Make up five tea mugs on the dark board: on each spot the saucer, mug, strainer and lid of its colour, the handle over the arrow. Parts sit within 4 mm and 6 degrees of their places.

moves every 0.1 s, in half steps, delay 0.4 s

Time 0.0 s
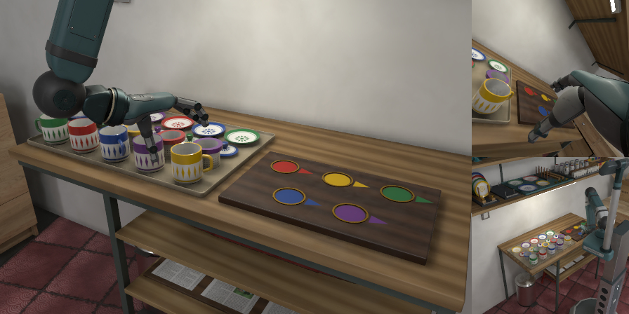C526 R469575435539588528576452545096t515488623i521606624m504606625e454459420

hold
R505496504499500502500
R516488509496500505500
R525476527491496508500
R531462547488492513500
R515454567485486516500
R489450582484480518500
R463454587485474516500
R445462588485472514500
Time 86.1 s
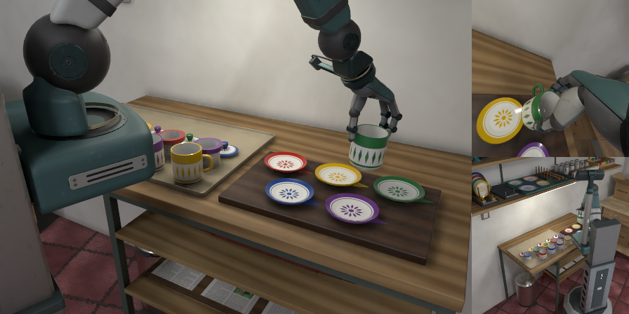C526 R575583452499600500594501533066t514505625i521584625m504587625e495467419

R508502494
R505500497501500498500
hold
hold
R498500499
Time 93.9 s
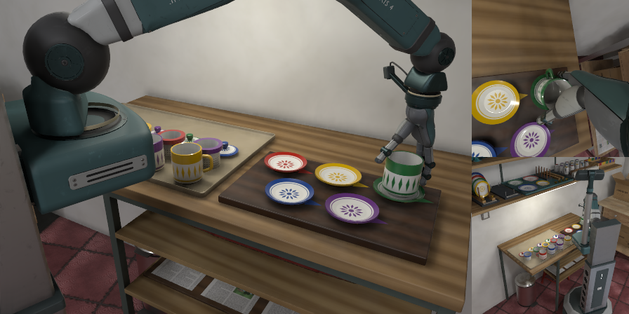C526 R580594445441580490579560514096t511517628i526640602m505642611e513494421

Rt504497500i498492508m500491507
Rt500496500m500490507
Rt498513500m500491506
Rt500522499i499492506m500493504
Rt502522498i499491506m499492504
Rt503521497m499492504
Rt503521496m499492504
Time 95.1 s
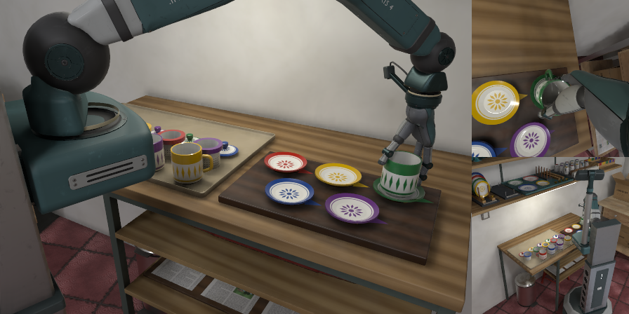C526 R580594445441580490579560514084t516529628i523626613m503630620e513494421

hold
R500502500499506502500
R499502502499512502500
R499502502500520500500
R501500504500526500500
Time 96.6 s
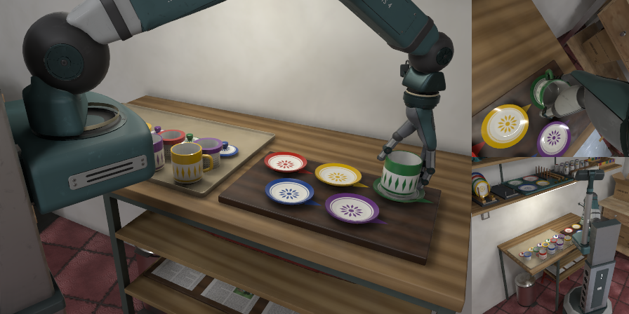C526 R581594448444580522574560470084t513530627i524627613m504630619e513492420

R503500503500538500500
R503500503500538500500
R505500504500538500500
R505500504500538500500
R505502504500540500500
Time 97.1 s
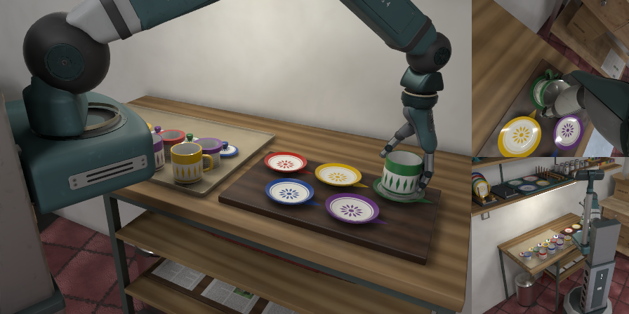C526 R583594450456580541559560446083t513530627i524627613m504630619e512491420

R506502502500540500500
R506502502500538500500
R504502501500538500500
R504502501499538502500
R504502501499538502500
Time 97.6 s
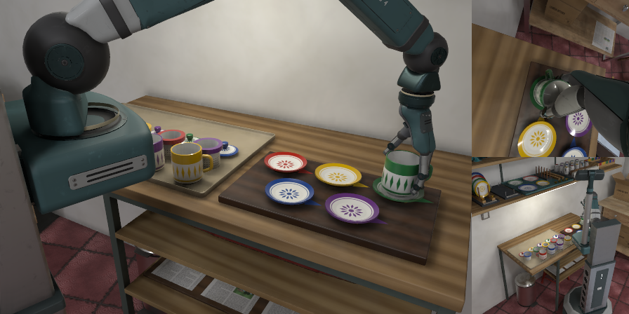C526 R585594451473580554537560429084t512530627i524627613m504630619e512490420

R506502502500532500500
R504502501500524500500
R502502501500516500500
hold
R500502500500502500500
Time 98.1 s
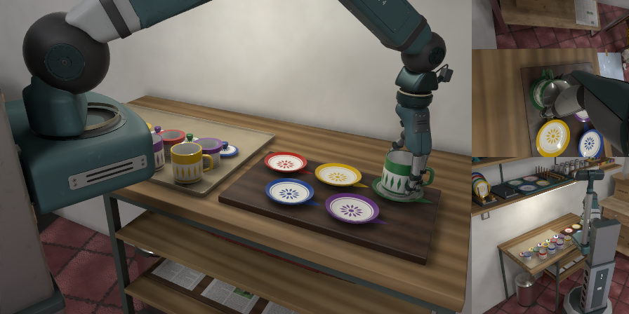C526 R587594451492580560511560421084t512530627i524627613m504630619e511490421

hold
hold
R500502500501500498500t500510498m500498500
R501502498t500501500i500501500m501500500
R501500496500500500500t500498500i500502498m500502498
R500496494t500496500i500505496m500504497
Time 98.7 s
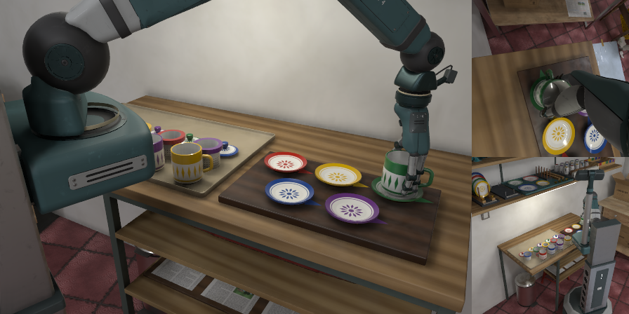C526 R588594451496580560505560420084t512530627i524627613m504630619e511490421

R501480496t501487498i499505495m500504495
R501460498t503470496i498508490m500506490
R501444498t503452491i498503494m500503491
R500440500t502454488i498500497m500498493
R500454500t501463484i499497501m500496498
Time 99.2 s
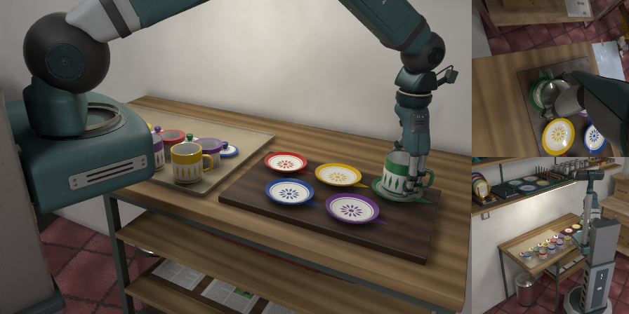C526 R588591451497580560505560420096t513522627i523631609m504634615e511488420

R500474500500500500500t500479486i499497502m500495500
R500490500t498490491
R500494500t500496494i500499501
hold
Rt501499499
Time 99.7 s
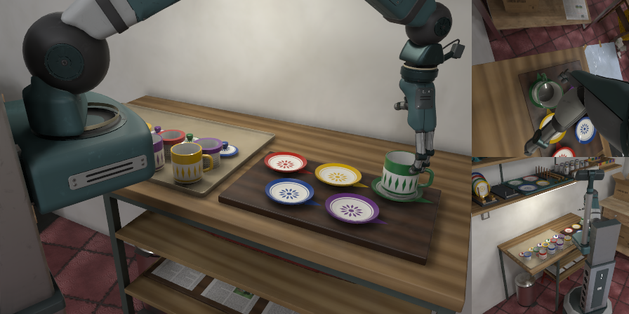C526 R588581450497580560505560420096t516468611i521631606m504632607e508483419

hold
hold
R491490503
R479480508500498500500
R454470519500494500500
R430468529500492500500
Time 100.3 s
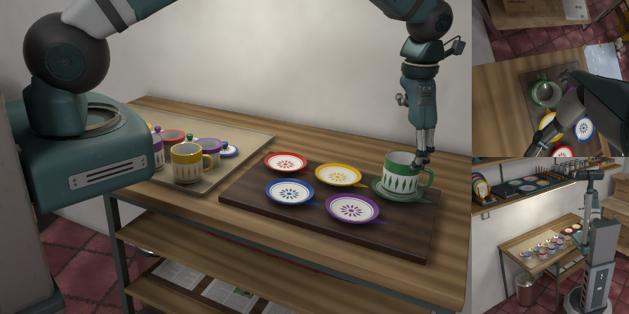C526 R588580450497580560505560420096t515463607i521630607m504631608e507482419

R411468537500488500500
R402472541500486500500
R396478543499484502500
R395484543499482502500
R395492543499480502500
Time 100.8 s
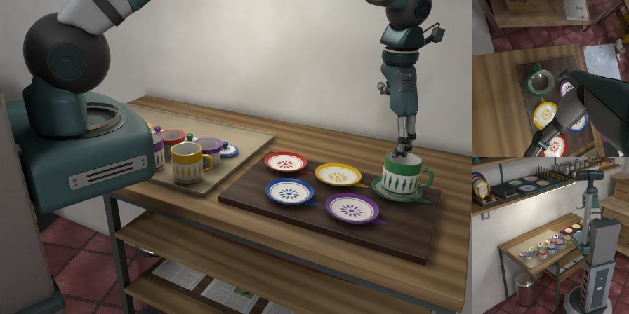C526 R574573456494580560509560421096t516463607i521630607m504631608e498470421

R399496542499480502500
R413502536500484500500
R432506529500486500500
R457506516
R481504509499496502500
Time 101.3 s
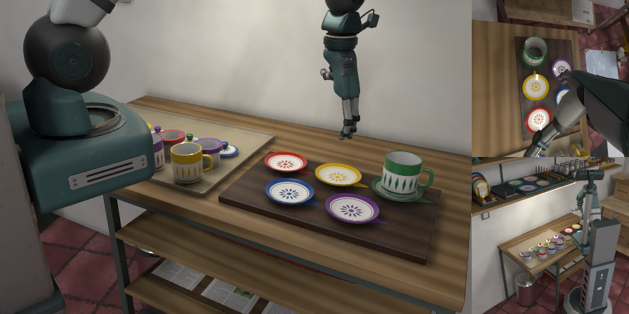C526 R546569467484580558522560423096t515463607i521630607m504631608e481458423

R493504502
R497502501500498500500
hold
R500500500
hold
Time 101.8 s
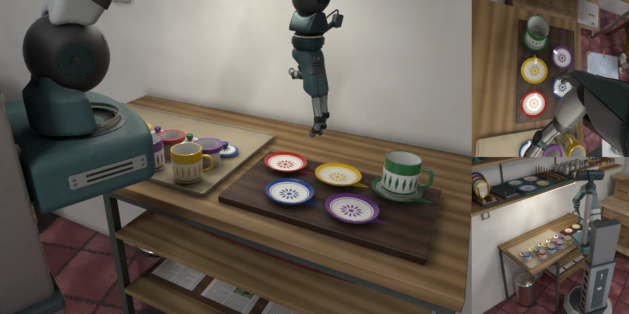C526 R535571471480580557527560425096t515463607i521630607m504631608e477456424

hold
B499500499
B492500492
B478500480
B462501466
R495496494 B450502455
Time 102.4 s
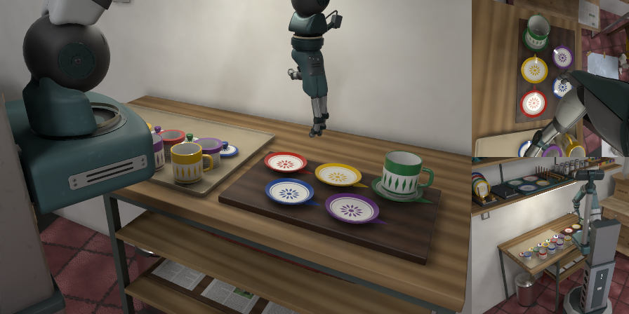C526 R535571471480580557527560425096t515463607i521630607m504631608e476456424

R497496495 B443503449
B443503449
B447502454
B457501464
B471501474
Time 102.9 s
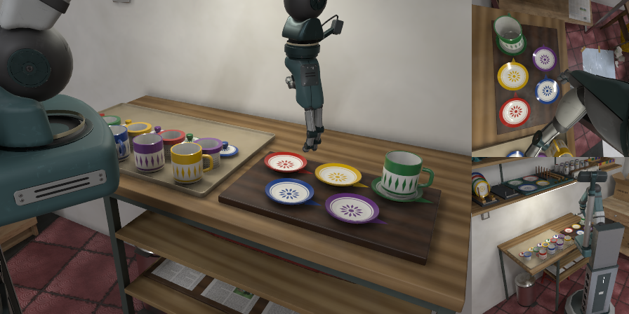C526 R528571445487580559518560422096t516463607i521630607m504631608e464456406

B487500487
R505504504 B505500499
B520500505
B527500505
B521500504
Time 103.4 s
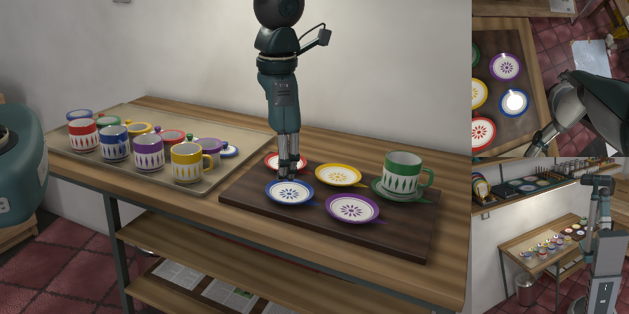C526 R517570421495580560508560421096t515463607i521630607m504631608e449456390

hold
hold
hold
hold
hold
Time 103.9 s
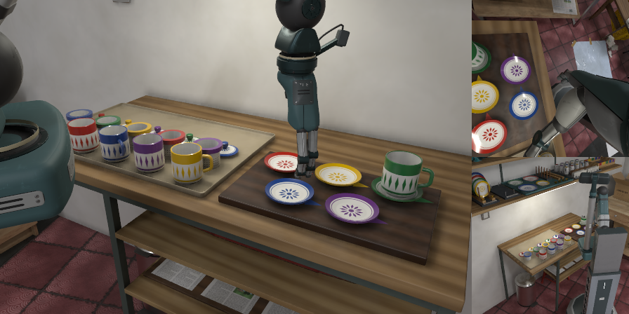C526 R526571427493580560509560421096t516463607i521630607m504631608e458456395

hold
hold
R494500505501496498500t500507506i500489509m500489509
R489500509501490496500t500512509i500488510m500488510
R478500516502480492500i500488510m500488510
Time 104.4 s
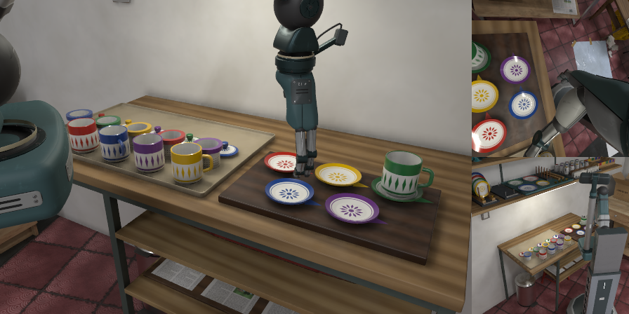C526 R525571427494580560509560421096t516463607i521630607m504631608e457456395

R468502523504474489500t500509506i500488508m500488508
R464504529504468487500t500506504i500488508m500488508
R461506532503464484500i500487507m500487506
R458506533503464484500t500504502i500487505m500488504
R457508531503464484500t500504502i500493502m500489501
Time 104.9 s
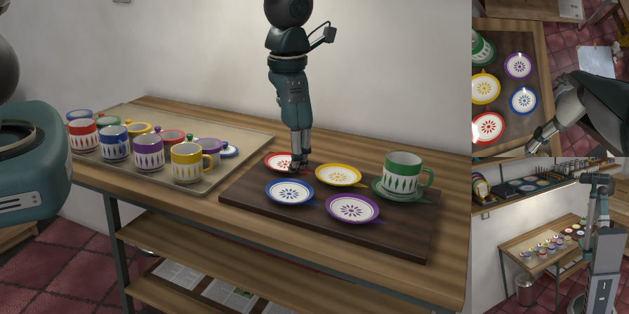C526 R521571430490579560523561424096t516475615i521617618m504617619e454454395

R459508531503464484500t500507504i500498501m500495500
R458510533503464482500t499508504i500497500m500496500
R460510534503464482500t499511504
R458510533501464484500t500502500
R458510533501464484500t500509502i500494501m500496500
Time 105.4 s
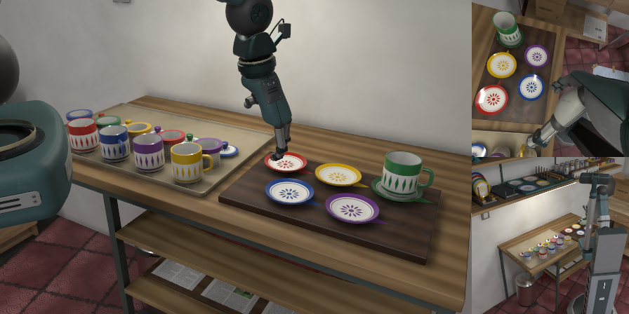C526 R510573438482579558554557438096t516482620i521602625m505600625e447451396

R458512535501464484500t500505501i501500500m499500500
R458512535502464482500i500501500
R458512533502464482500m500502500
R458512533502464482500
R458514533502464482500
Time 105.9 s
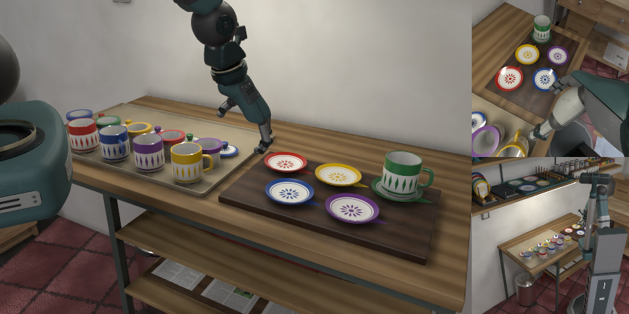C526 R499576446476582552579547462088t515494624i521596626m504597625e443449398

R458514535502464482500
R458514533502466482500
R456516533502466482500
R456516533502466482500
R456516533502466482500
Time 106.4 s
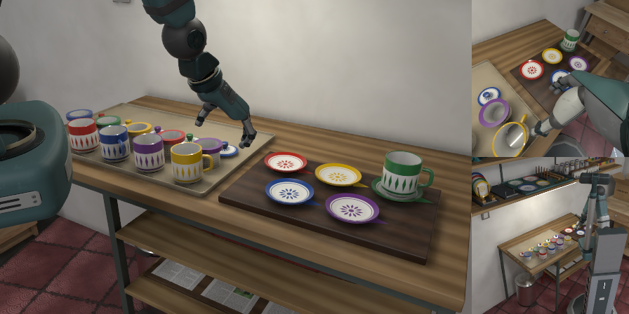C526 R488580454475586545594532492088t515496624i521598625m504598625e441450402

R458516533502466480500
R456518533502466480500
R457518531502468480500
R463518526502472482500
R470514522502478486500
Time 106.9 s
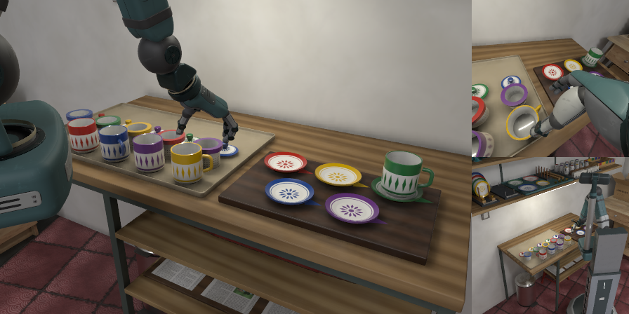C526 R478584462477590538596515522088t515496624i521598625m504598625e441452409

R481510515500486492500
R489504509501494496500
R494502505501498498500
hold
R500500500500500500500
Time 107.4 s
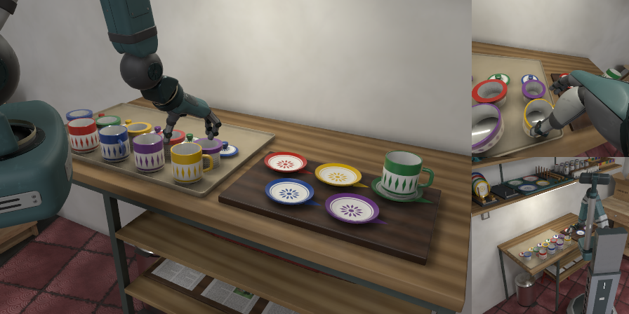C526 R470588468482592534590501544088t515496624i521598625m504598625e441455416

R500500500
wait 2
R497512501
R497526501
R500540500
R500546500
R500538500
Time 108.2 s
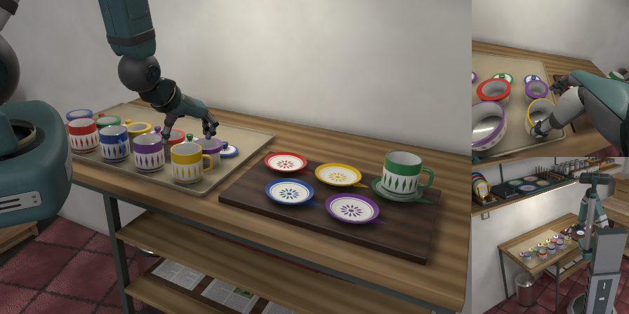C526 R469589468483592534589500545088t515496624i521598625m504598625e442456418

R500522500
R500510500
hold
hold
hold
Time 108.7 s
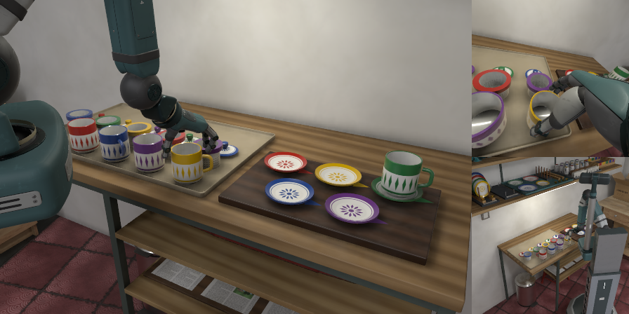C526 R469598468482592534589500545088t515496624i521598625m504598625e447464426

Rt500505500i500495500m500495500
hold
Rm500495500
Rt500504500i500496500m500495500
Rt500504500i500495500m500495500
Rt500504500m500495500
Rt500504500i500495500m500495500
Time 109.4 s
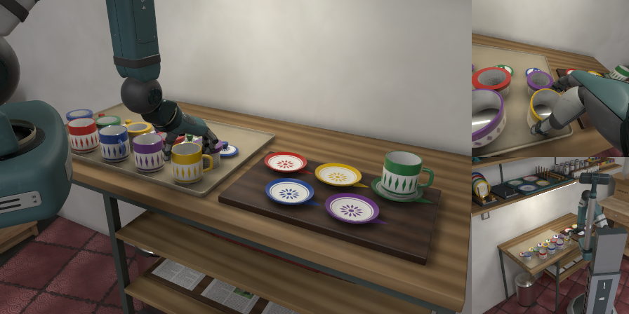C526 R469599468482592534589500545079t515500625i521594625m504594625e448464426

Rt500499500i500495500m500495500
Rt500498500m499500500
Rt500508500m500498500
Rt501518500i500493500m500497500
Rt501526499i500489500m500493499
Rt501523499i500488500
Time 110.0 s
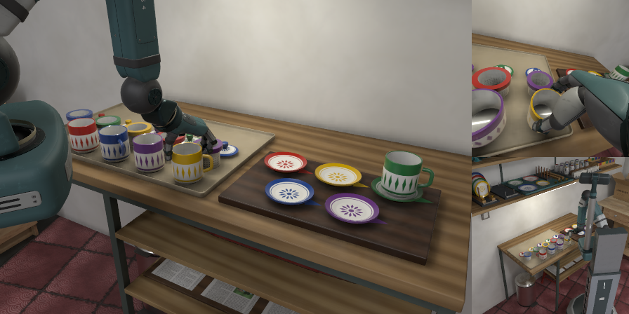C526 R469599468482592534589500545070t515502624i521587625m504587625e448464426

Rt501522498i500486499m500491499
hold
Ri499486499
hold
R500492500
R500478500
R503458499
R509436497
R531424495500506500500
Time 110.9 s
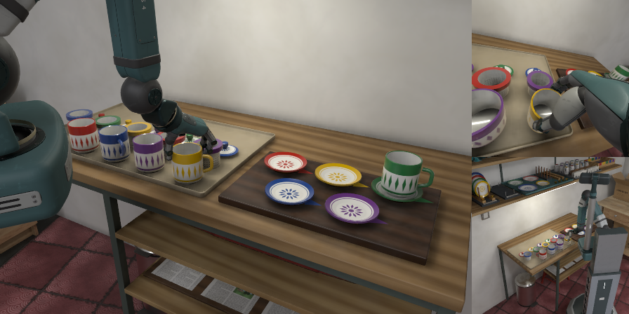C526 R469599468482592534589500545067t515505624i521586625m504587625e447464426

R563428494500514500500
R588444494500518500500
R605462493500520500500
R612478491500522500500
R615486488500520500500
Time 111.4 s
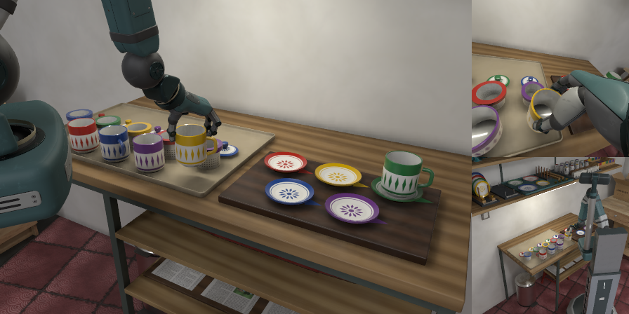C526 R475583468484592535591500540067t515505624i521586625m504587625e440453412

R615494488500520500500
R615500488501518498500
R615506486501516498500
R615510486501516498500
R615514488501516498500
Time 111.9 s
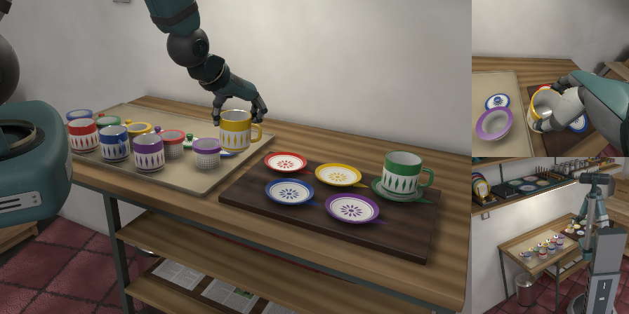C526 R503578467490592537597501523067t515505624i521586625m504587625e447454408

R613516487500514500500
R611520486500512500500
R611524486501512498500
R598526489501510498500
R581526490501508498500
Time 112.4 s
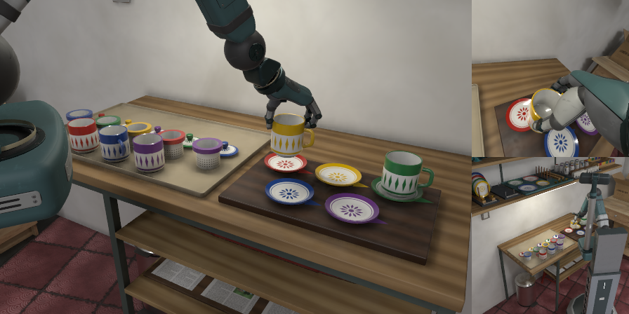C526 R533581465496592538600501509067t515505624i521586625m504587625e461463410

R557520493
R531512495501502498500t500523499
R514506496
hold
R503500499
